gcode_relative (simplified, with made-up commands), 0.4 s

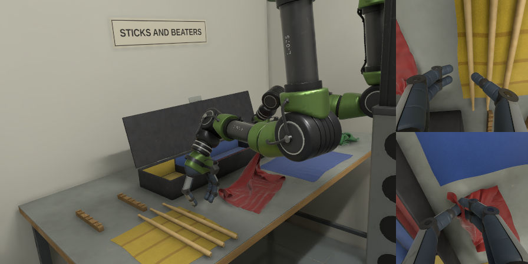R 443 -187 897, 0 0 -100, -98 17 0, 0, tips 0 -7 145, 12 3 147, -12 2 146. L 373 229 868, 0 0 -100, 18 98 0, 34, tips 0 26 145, 12 -25 146, -12 -25 147. Base. Camera -289 822 1295, 72 -65 -24, -68 -73 -8

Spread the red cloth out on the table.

T2 G91 G1 X10.1 Y-29.4 Z3.4 A-0.1 B-0.4 C-14.3 S34.0
